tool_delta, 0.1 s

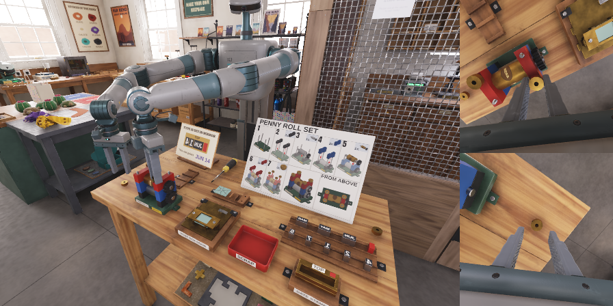R -460 463 744, 0 100 0, -99 1 11, 48. L -253 395 587, -1 100 0, 63 0 -77, 27. Base. Camera 538, 0 46 89, 100 1 0

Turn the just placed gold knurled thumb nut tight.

R500500500500500500500 L501500500500500501473 B500500500
